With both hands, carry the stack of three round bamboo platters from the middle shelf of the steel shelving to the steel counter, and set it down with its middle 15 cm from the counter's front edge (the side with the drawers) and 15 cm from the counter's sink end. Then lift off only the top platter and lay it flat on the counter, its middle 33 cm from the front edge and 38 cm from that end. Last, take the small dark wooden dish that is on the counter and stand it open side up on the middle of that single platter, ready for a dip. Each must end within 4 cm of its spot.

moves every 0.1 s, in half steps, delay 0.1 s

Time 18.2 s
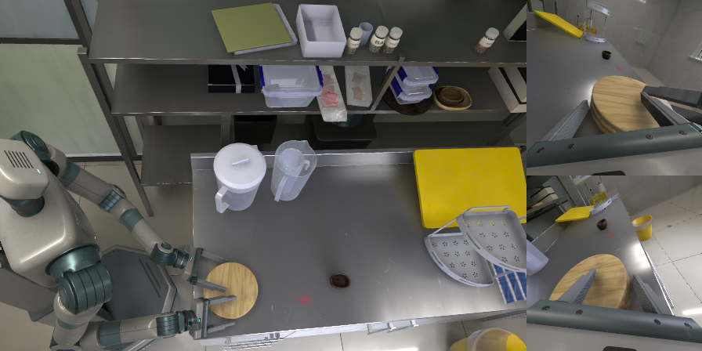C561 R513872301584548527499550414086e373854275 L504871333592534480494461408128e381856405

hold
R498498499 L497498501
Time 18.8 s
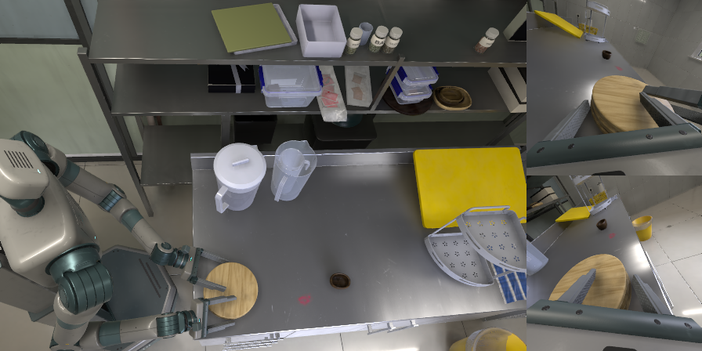C561 R513872301584548526499550414086e373854275 L504871333592534480494461408118e381856405

hold
R497498503 L497498503
R496498505 L497500503
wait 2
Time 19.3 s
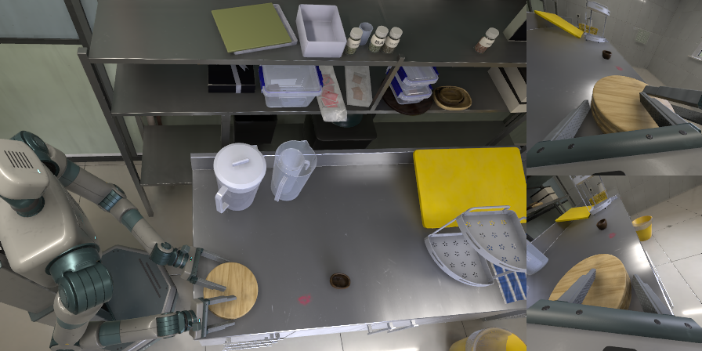C561 R513872301584548526499550414086e373854275 L504871334592534480494461408118e381856405

hold
hold
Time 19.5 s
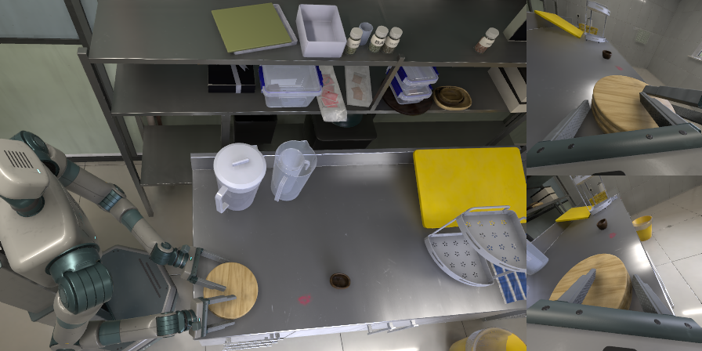C561 R513872301584548526499550414086e373854275 L504872334592534480494461408118e381856405

Le512494512
Le524488524
Le532482532
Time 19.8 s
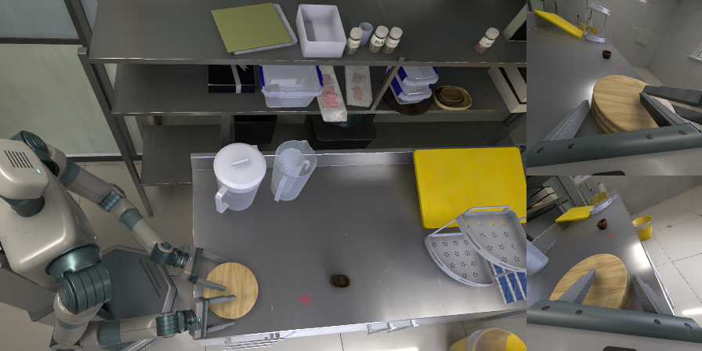C561 R513872301584548526499550414086e373854275 L504872333592534480494461408118e381856406

R498496499 L498496504503500499500e531482529
R498490495499494502500 L498492505505498498500e522488519
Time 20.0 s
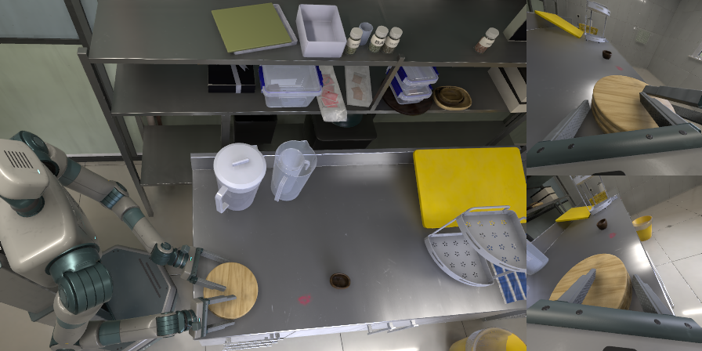C561 R513872301584548526499550414086e373854275 L504872334592534480494461408118e384854408

R497484492499488506500 L498488505512496499500
R498474490500482509500 L498484504517494496500
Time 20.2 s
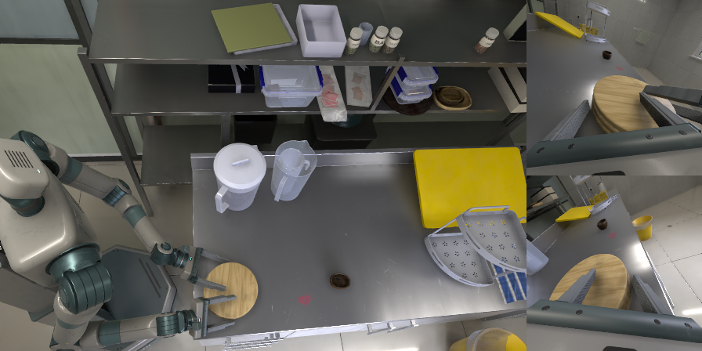C561 R513872301583548527499550413086e373853274 L504871334592534481494462408118e386853411

R496470494500476511500 L503480499523492497500
R496468498499472513500 L503480497528492497500
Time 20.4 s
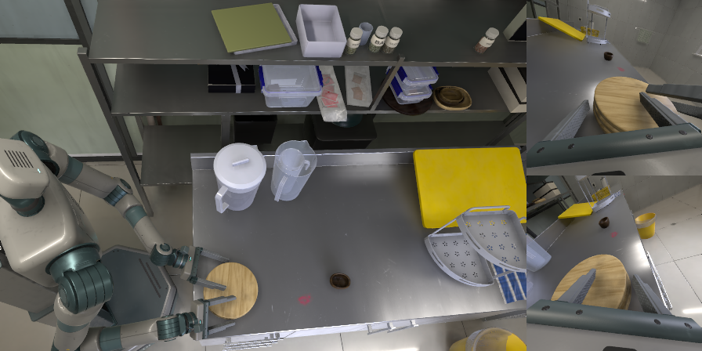C561 R513869300580551532503550414086e378852263 L504870334593534485496468405118e388853409

R496468505498470514500 L507482494528490497500
R495474507497472512500 L506488492525492498500
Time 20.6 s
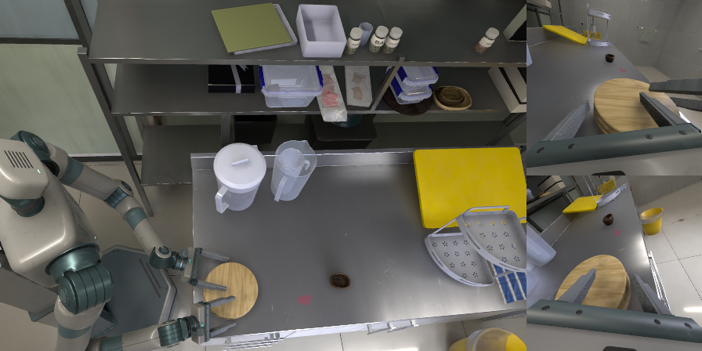C561 R513867300576553537507550414086e381851258 L505868334593534489498474403118e389852408

R493482510498478510500 L504492491521492498500e520492469
R495490511498486505500 L500494489e521490483
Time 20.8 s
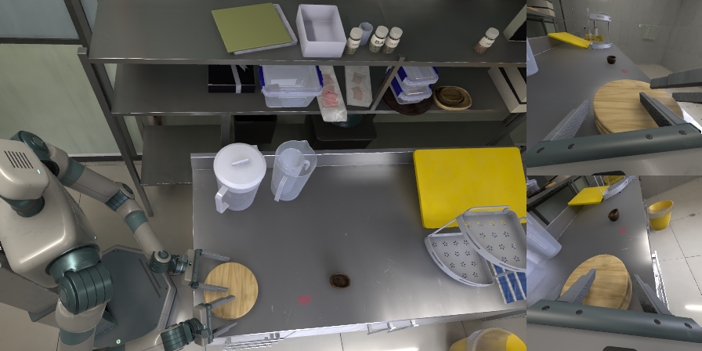C561 R513865300570557543513550414086e386849250 L506868333594534494500482402118e391852404

R495494515 L500498489e521490492
R496496520502496501500 L500498485500502500500
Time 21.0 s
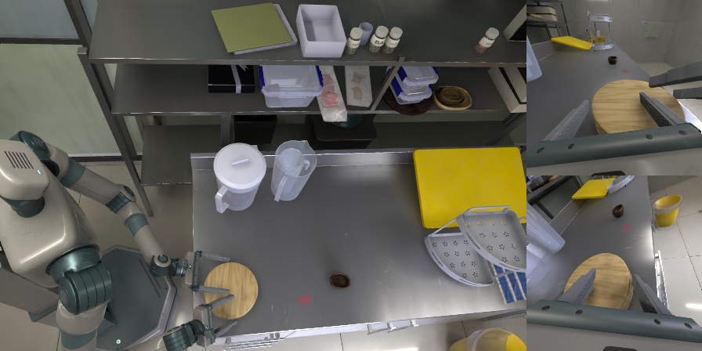C561 R512864301566559547516549415086e390848245 L506867332594534498502487401118e393851402

R495496522504498500500 L502498481498504499500
R494496524508498501500 L500496476496506498500e514492497
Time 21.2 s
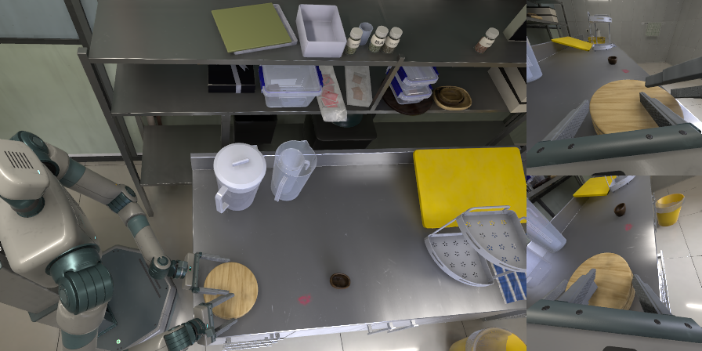C561 R512864303566559547517549415087e390848246 L507867332594534498502488401119e394850402

R493496525 L499496471e517490501
R493492525508496501500 L497492472e517490501
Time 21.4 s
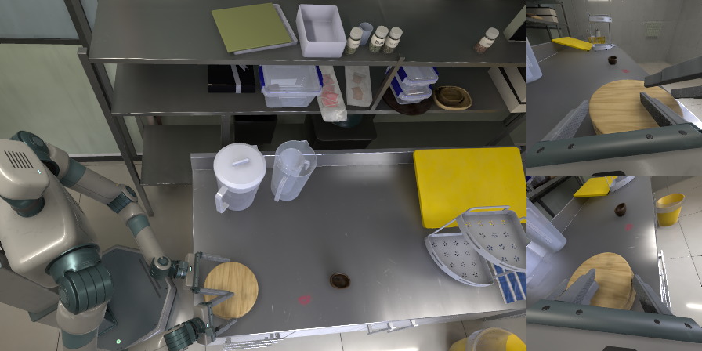C561 R512864303566559547516550415089e390848246 L507867331594534498503488401121e395850402

R494488524 L497486472494508499507
R494480524511496500507 L497476472
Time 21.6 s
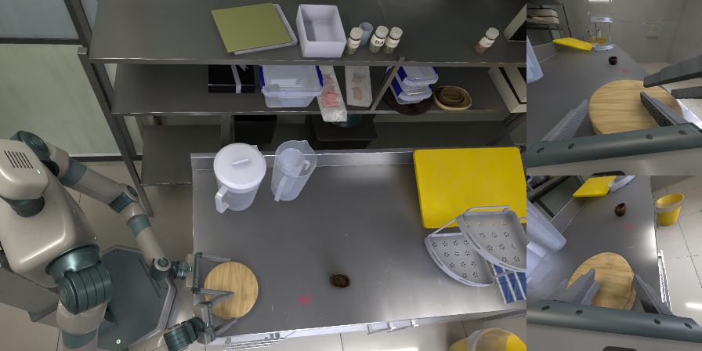C561 R512864303566559546516549414089e390848246 L507868331594534499503489401122e396849402

R494470524e510496487 L496468474
R494468524e512496488 L496466474
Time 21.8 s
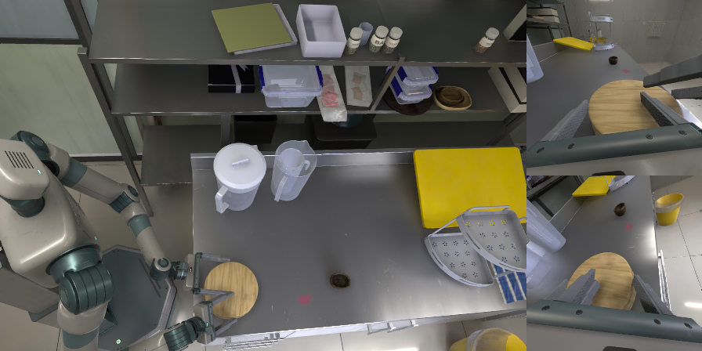C561 R512863303566560546516549414089e391848246 L507867331594534499504488401122e396849402

R494470524 L496468474
hold
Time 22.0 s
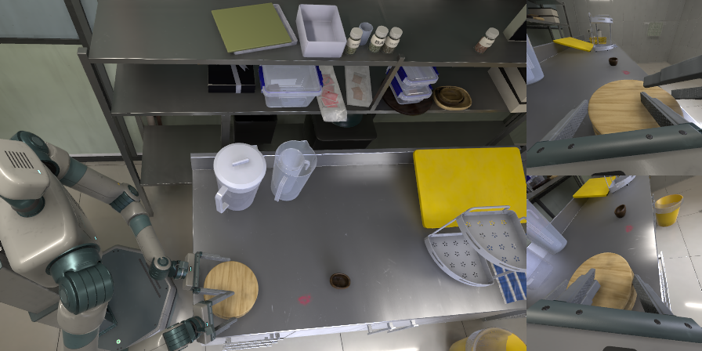C561 R512860303566559546515549414089e392848245 L507864331594534499503488401122e397849403

L496484474
hold
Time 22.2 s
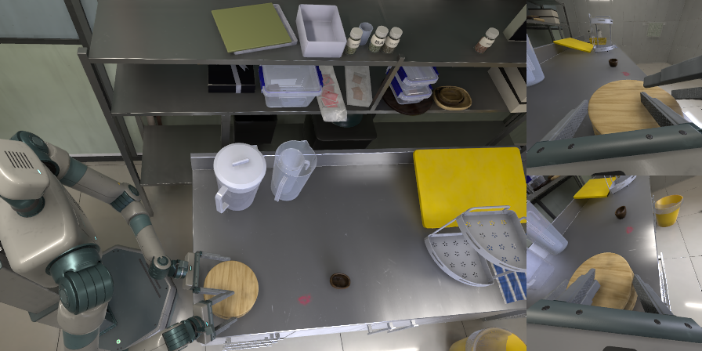C561 R512859303566559546515549414089e392848245 L507863331594534499503488401122e397849403

hold
hold
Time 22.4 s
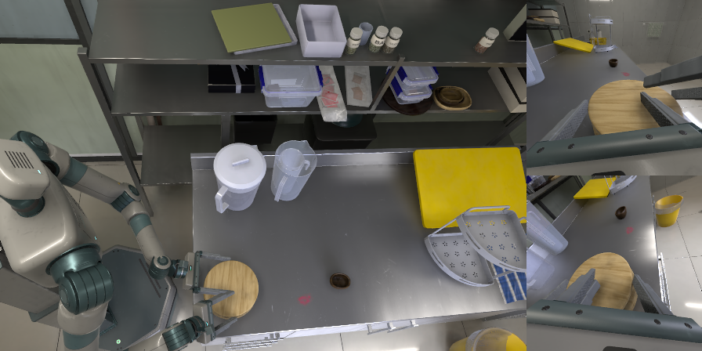C561 R512859303566559546516549414089e392848245 L507863331594534499503488401122e397849403

R493492532509494500500 L493490482
R492492542 L492490492496508498500
R494490563511492500500 L493488512
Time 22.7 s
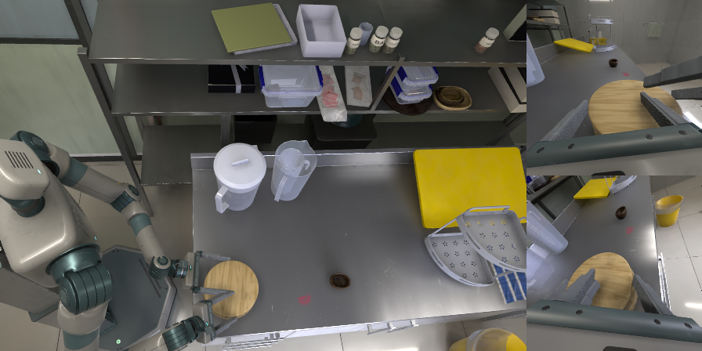C561 R512859303566559546516549414089e392848245 L507862332594534499503488401122e397849403

R499490582511490500500 L497488531495506498500e497496542
R512488601511488500500 L510488552494504499500e500492555
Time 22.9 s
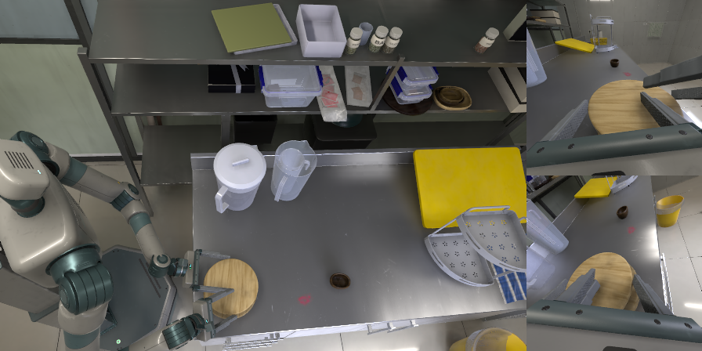C561 R512859307566559546516549414089e395850248 L506862335594534500504489401122e396849407

R527490617511488500500 L524488565494502499500e507486558
R547490621511488500500 L544490569495502498500e515480555
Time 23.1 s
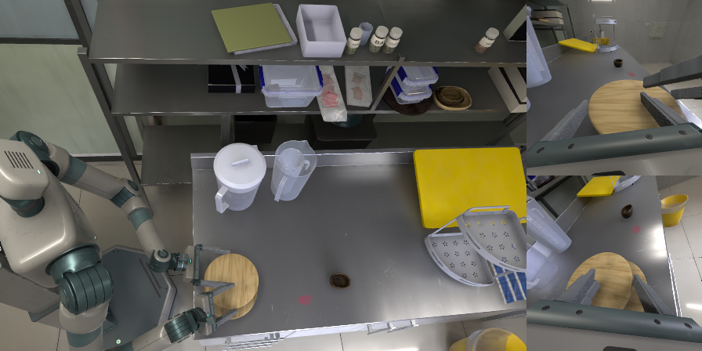C561 R513858314565559547518549414089e400853253 L508862342594534502506488401122e396848412

R564492618511486500500 L561492566495500498500e524476545
R576496610511486500500 L575494559495500498500e534472532
